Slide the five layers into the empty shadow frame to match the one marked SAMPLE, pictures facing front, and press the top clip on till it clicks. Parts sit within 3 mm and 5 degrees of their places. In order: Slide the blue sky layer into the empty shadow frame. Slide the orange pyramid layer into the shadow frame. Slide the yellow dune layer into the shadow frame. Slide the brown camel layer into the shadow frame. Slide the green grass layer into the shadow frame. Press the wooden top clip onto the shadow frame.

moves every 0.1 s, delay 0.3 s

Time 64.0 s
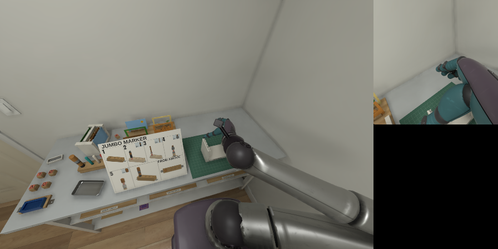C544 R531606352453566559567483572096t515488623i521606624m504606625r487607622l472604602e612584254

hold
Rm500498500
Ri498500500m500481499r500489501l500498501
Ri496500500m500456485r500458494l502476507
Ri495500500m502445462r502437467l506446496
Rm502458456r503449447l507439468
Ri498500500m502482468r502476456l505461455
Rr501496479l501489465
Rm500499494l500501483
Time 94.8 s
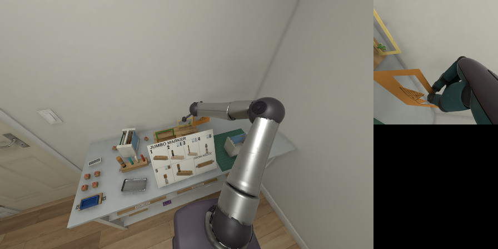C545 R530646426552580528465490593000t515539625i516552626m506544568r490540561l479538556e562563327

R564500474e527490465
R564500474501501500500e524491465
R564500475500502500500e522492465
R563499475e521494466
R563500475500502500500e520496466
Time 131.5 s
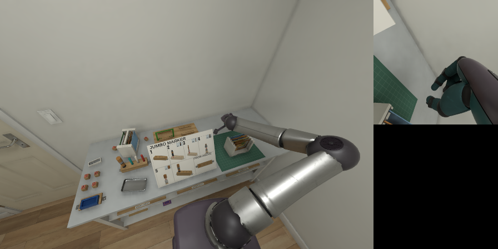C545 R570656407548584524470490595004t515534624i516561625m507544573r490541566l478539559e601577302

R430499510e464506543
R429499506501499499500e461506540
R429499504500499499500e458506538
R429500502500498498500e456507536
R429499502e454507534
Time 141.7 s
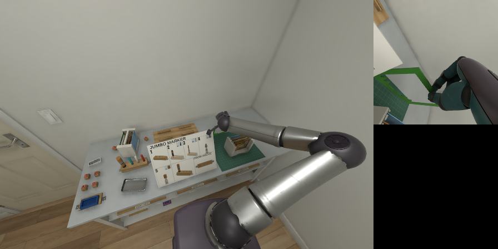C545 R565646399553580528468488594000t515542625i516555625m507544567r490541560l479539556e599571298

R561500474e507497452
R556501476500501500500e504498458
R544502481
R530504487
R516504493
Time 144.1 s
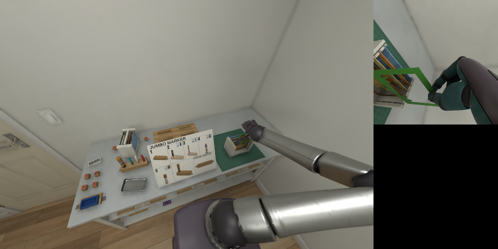C545 R601652386555580523474490596000t515542625i516555625m507544567r490541560l479539556e607572272

hold
R498501498499500500500
R498503497498500500500
R498506498
R499511499
R500520499e511521504
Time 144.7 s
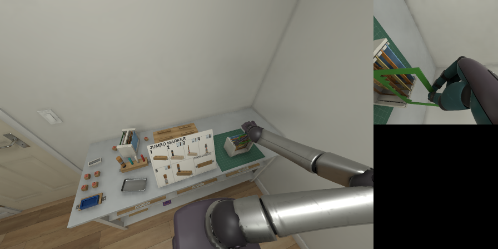C544 R602654386555580522475491596000t515542625i516555625m507544567r490541560l479539556e608574272

R500529499e515530505
R500536499e517538506
R499540499e517541506
R499542499
R498542499
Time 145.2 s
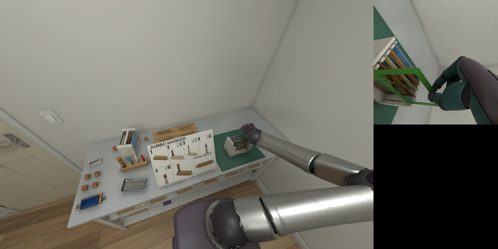C544 R602660385555581521475492596000t515542625i516555625m507544567r490541560l479539556e610579274

R498537499
R499530499e508531504
R499519499
hold
hold
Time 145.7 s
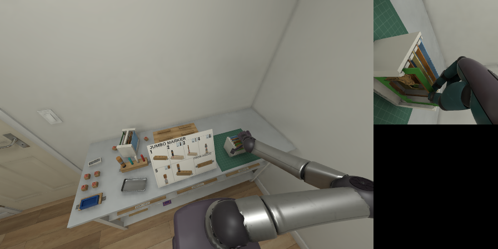C545 R601675385555581521475492596000t515542625i516555625m507544567r490541560l479539556e616594277

hold
hold
R500498498t500503499i500497499
R500495497t500499500i500499500
R500486497t500498500i500502500
R498475498t500496500i500504500
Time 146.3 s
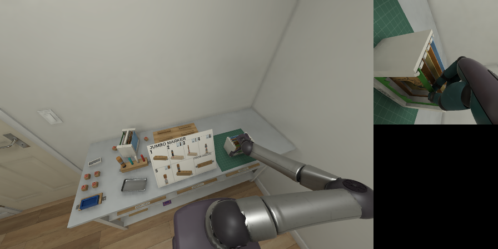C545 R601682385555581521475492596000t515542625i516555625m507544567r490541560l479539556e617600278

R493461503t500492500i499506500m500500502r500500501l500500501e489464501
R485453509498501500500i499506500m500499503r500500502l500500502e483455510
R472457519496501500500i499501500m500499505r500500503e478456527
R459466529494502501500i500499500l500500502e475463544
R450479536493502501500r500500502l500500502e474477556
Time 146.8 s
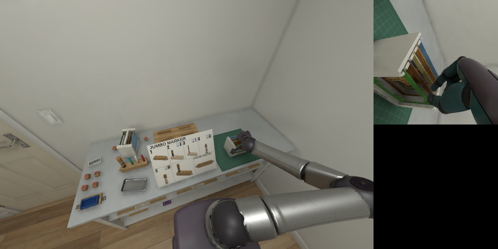C544 R601675385555581521475492596000t515538625i516559625m507544568r490541561l479539556e615593277

R446489539492502501500m499500502r500500502e473489562
R444496539492502501500e471497564
R442498537492503501500r500500502l500500501e469502563
R440499534492503501500e467505560
R438499530492502501500e465507556
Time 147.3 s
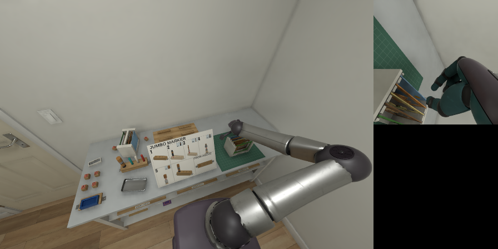C545 R584662398555583512477501597004t515533625i516560626m506543573r490541565l479539559e606580294

R437499526492502502500e462508552
R435498522492502502500e460509548
R434498517492502501500e458510545
R433499512492502501500
R432500507492503501500
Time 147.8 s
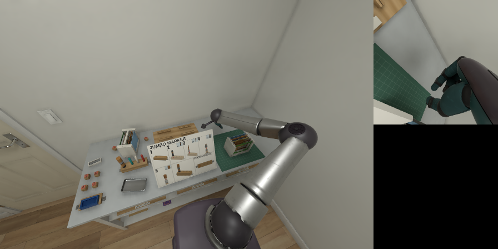C545 R559662411553585500481512597004t515533625i516560626m506543574r490541566l479539560e592581318

R433502504492503501500
R434507502492502501500
R438515501493502501500e454520531
R445526500494502501500
R454536500495502501500
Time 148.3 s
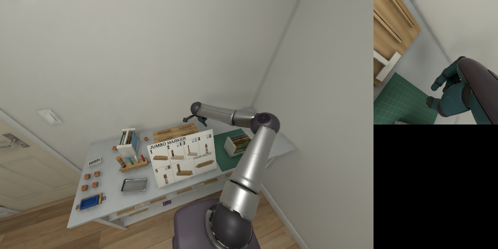C545 R531662415552585488484524596004t515533625i516560626m506543574r490541566l479539560e574585335

R466546499496501501500
R477551499
R487554499
R494552499
R498544499500500501500e494529507
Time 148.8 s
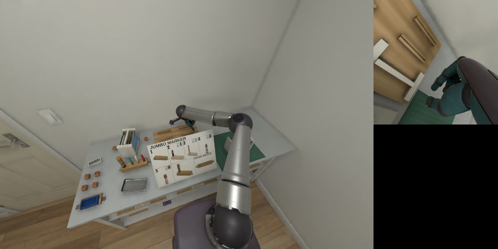C545 R511676415550584479486532594004t515533625i516560626m506543574r490541566l479539560e557594346

R500533499
R501519499
hold
hold
hold
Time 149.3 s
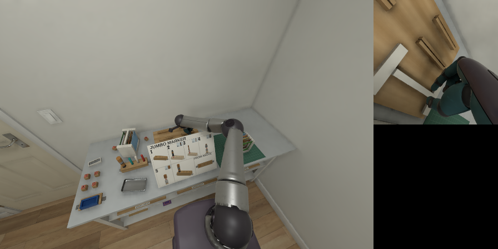C545 R508694415550584478486532594004t515533625i516560626m506543574r490541566l479539560e553606350

hold
hold
R501499499
R502499499
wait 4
Re494494501
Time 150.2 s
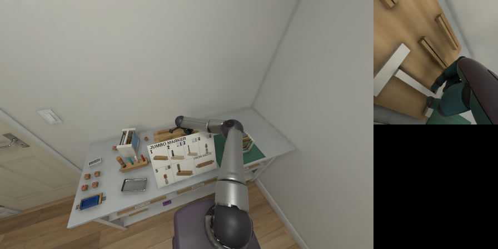C545 R508696415550584479486532594004t515533625i516560626m506543574r490541566l479539560e553607350

Re488483500
R500499499e479473500
Re473468499
R500499499500500500500e472468497
Re470470496
R501499499e469473495
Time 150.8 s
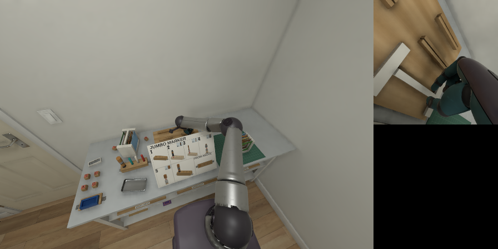C545 R508696415550584479486532594004t515533625i516560626m506543574r490541566l479539560e550603350

Re468475494
Re468479494
hold
hold
hold
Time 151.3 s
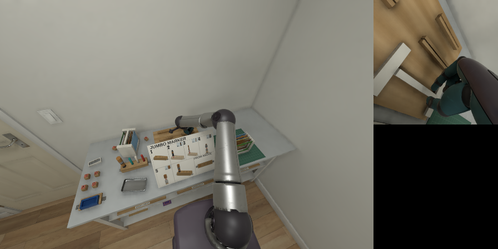C545 R508696415550584479486532594004t515533625i516560626m506543574r490541566l479539560e538590348

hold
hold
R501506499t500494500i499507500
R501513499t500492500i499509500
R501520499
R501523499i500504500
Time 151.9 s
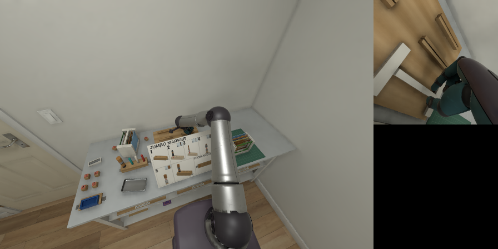C545 R508696415550584479486532594004t515533625i516560626m506543574r490541566l479539560e533586347

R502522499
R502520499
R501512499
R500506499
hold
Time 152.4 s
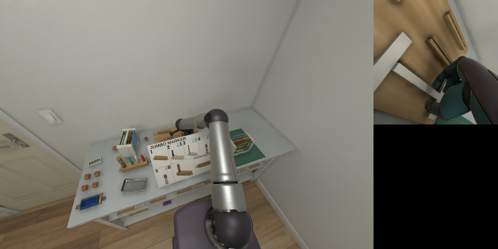C545 R509704415550584478486532594016t515525625i515569625m506543574r490541566l479539560e532592349

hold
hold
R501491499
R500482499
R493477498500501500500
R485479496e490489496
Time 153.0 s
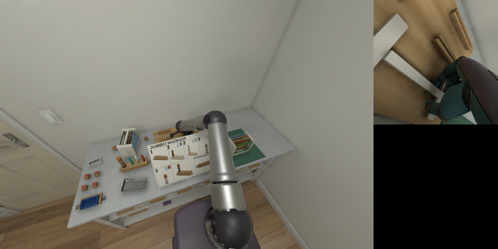C545 R509707415550584479486532594016t515525625i515569625m506543574r490541566l479539560e531594349

R476487494
R471496494
R476507495
R484515496
R493519498
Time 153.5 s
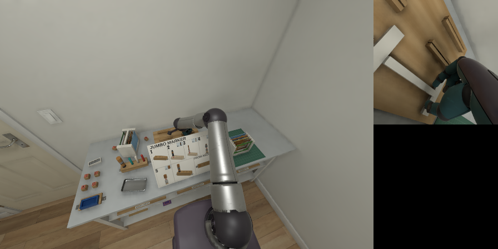C545 R505700415550584478487532594016t515525625i515569625m506543574r490541566l479539560e529589348

R498518498
R500512499
R501506499
hold
hold
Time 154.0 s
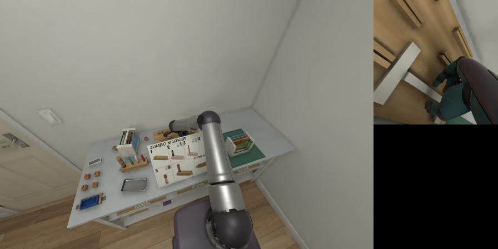C545 R498705413550584478487533594016t515525625i515569625m506543574r490541566l479539560e524594349

hold
Rt501507500i500495500
hold
Rt500507500i500495500
Rt500505500i500495500
Rt499505500i500495500
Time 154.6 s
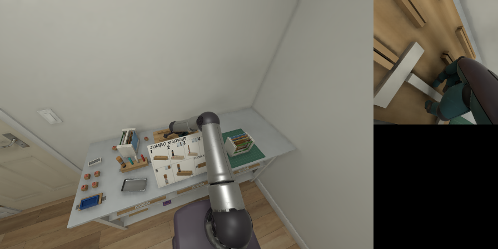C545 R498707413550584478487532594015t515526625i515568626m506543574r490541566l479539560e524595349

Rt500505500i500494500
Rt500503499i500497499
Rt501507497i501493497m500500499r500500498l500500499
Rt501512496i502489496m500500497r500500497l501500497
Rt501512496i502489496
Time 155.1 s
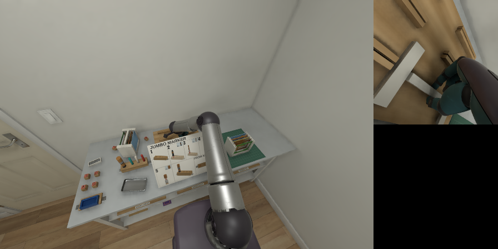C545 R498707413550584478487532594004t515534625i515562626m506543574r490541566l479539560e524595349

Rm500500497r500500497
Rm500500497r500500497l501500497
Rm500500497
Rm500500497r500500497
Rm500500497r500500497l500500498
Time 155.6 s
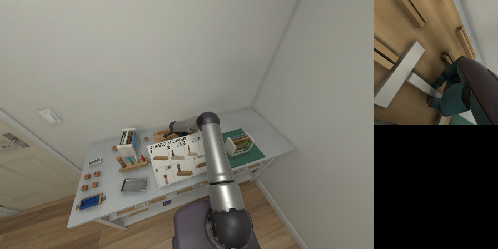C545 R498707413550584478487532594002t515535624i516560625m506543571r490541563l479539557e524595349

hold
Rm500500497r499501497l500500498
Rl501500502
hold
hold
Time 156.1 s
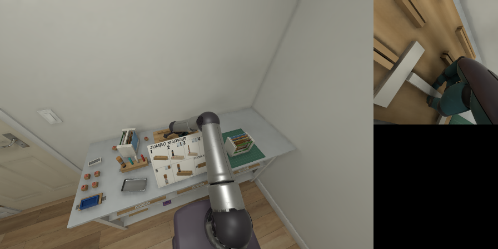C545 R498707413550584478487532594003t515535624i516560625m506544567r491540559l479539554e524595349

hold
hold
Rl501499501
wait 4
R501497499
R501492499e499494500
R501484499e499487500
R501476499e500479500
R501470499e500474500
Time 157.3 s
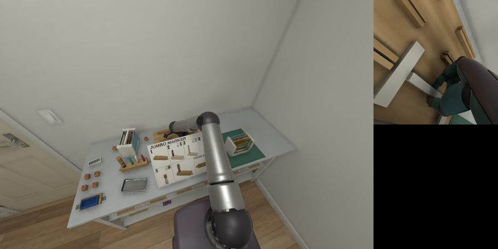C545 R498707413550584478487532594002t515535624i516561625m506544565r490541557l479538555e524595349

R501468499e500472500
R501470499e500474500
R501474499e500477500
R501478499e500480501
R501476500e500478501
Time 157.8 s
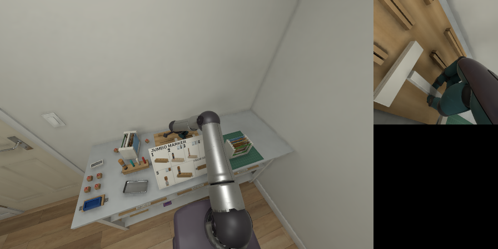C545 R498705413550584478487532594002t515536624i516561625m506544565r490541557l479538555e524595349

R501474500e499476501
R500471500e499474501
R500470499e499473500
R501472499e500475500
R501478499e499479501
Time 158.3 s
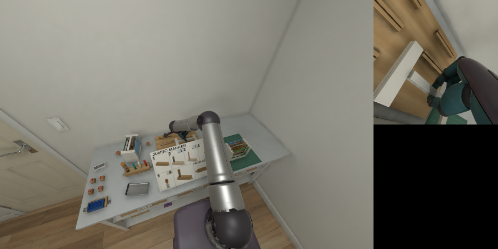C545 R498706413550584478487532594002t515536624i516561625m506544565r490541557l479538555e524595349

R501486499e499487502
hold
R501498498
hold
hold
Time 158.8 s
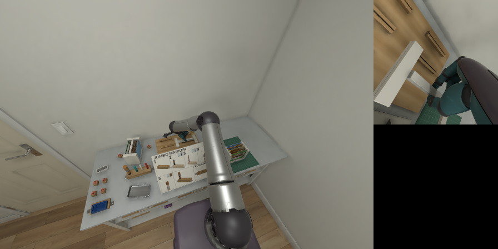C545 R498706413550584478487532594002t515536624i516561625m506544565r490541557l479538555e524595349

hold
hold
R511497499501500500500
R523495500
R540493500502500501500
R552491501502500501500
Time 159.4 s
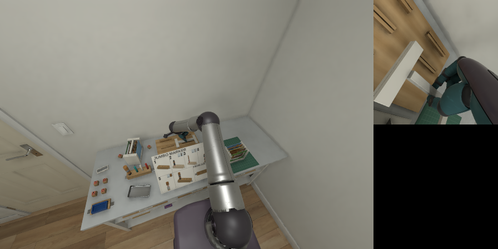C545 R498707413550584478487532594002t515536624i516561625m506544565r490541557l479538555e524595349

R561489500502500501500
R565488500502499501500
R566488500503499501500
R567488500503499501500
R567489499
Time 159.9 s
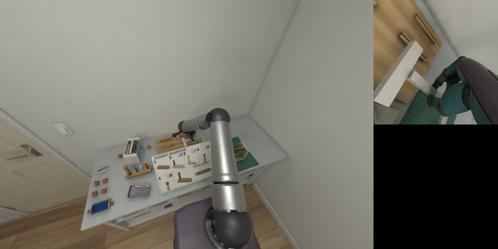C545 R516704414549585480486530594002t515536624i516561625m506544565r490541557l479538555e533589348

R567489498502499501500
R567490496503499501500
R567491492503499501500e531485484
R566492487503499501500
R565494483503499501500
